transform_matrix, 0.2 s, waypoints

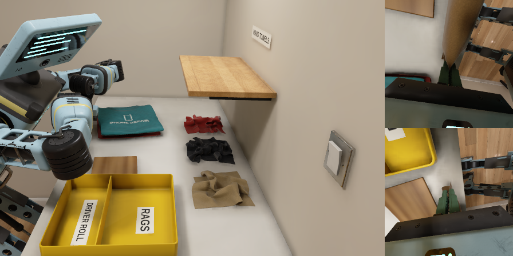R 297 -125 66, -6 0 -100, -100 0 6, 4. L 297 98 62, -5 1 -100, -100 0 5, 4. Base. Camera 562 -1191 661, 12 91 -40, 99 -11 5
right matrix: 0.004 -0.998 -0.058 0.297 -1.000 -0.004 -0.001 -0.125 0.001 0.058 -0.998 0.066; gripper: 0.004
left matrix: -0.004 -0.999 -0.049 0.297 -1.000 0.003 0.010 0.098 -0.009 0.049 -0.999 0.062; gripper: 0.004
base: 0.000 0.000 0.000

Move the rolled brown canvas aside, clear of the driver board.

right matrix: 0.006 -0.999 -0.052 0.315 -1.000 -0.005 -0.003 -0.127 0.003 0.052 -0.999 0.052; gripper: 0.002
left matrix: -0.004 -0.999 -0.041 0.315 -1.000 0.003 0.009 0.098 -0.009 0.041 -0.999 0.047; gripper: 0.000
